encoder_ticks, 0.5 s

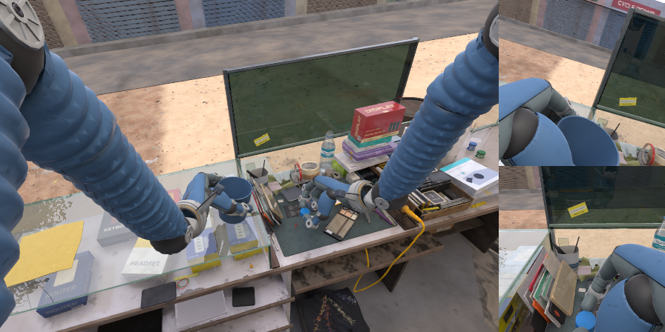R joints 115 -3 1 102 -25 38 53, 757 -122 119, 13 52 -84, 98 -20 3, 13, tips 29 47 176, 32 101 178, 11 71 109, -19 66 97. L joints 123 2 6 108 -23 45 59, 783 101 248, 29 -69 -66, -94 -34 -6, 93, tips 27 -17 198, 37 -136 200, 7 -136 200, -22 -132 194. Torso joints 366. Camera 205 153 806, 78 -14 -61, -24 -97 -8
3352,2014,2059,3205,1759,2481,2648,13,29,47,176,32,101,178,11,71,109,-19,66,97,3452,2074,2114,3281,1790,2554,2719,93,27,-17,198,37,-136,200,7,-136,200,-22,-132,194,366

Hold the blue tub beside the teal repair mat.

3476,2122,2136,3251,1640,2427,2724,0,30,50,175,31,99,177,11,71,106,-19,67,95,3467,1999,2140,3189,1696,2406,2709,78,27,-27,198,37,-129,200,7,-132,200,-22,-130,193,366
